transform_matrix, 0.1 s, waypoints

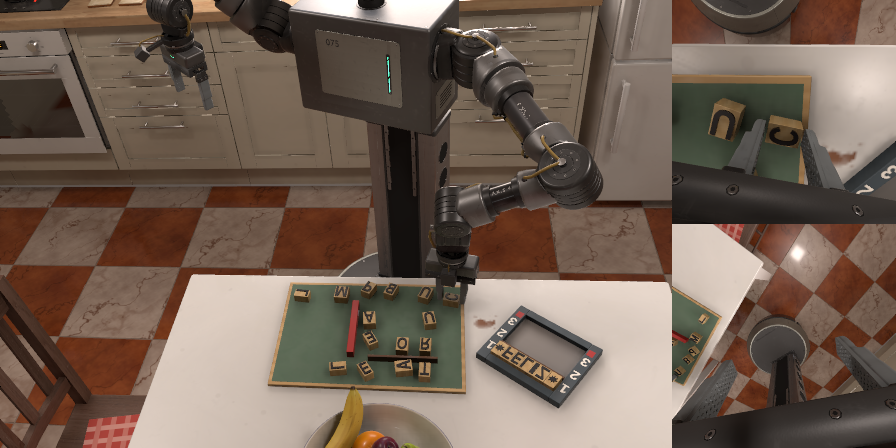R 371 -300 1192, 0 0 -100, -34 -94 0, 110. L 367 325 784, 0 0 -100, -16 99 0, 41. Camera 1389 721 1999, -62 -42 -66, -48 87 -10
right matrix: 0.939 -0.343 -0.001 0.371 -0.343 -0.939 0.000 -0.300 -0.001 0.000 -1.000 1.192; gripper: 0.110
left matrix: -0.987 -0.158 0.000 0.367 -0.158 0.987 -0.001 0.325 0.000 -0.001 -1.000 0.784; gripper: 0.041

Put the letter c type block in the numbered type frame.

right matrix: 0.939 -0.343 -0.001 0.371 -0.343 -0.939 0.000 -0.301 -0.001 0.000 -1.000 1.191
left matrix: -0.988 -0.153 0.003 0.367 -0.153 0.988 -0.002 0.325 -0.003 -0.002 -1.000 0.785; gripper: 0.031
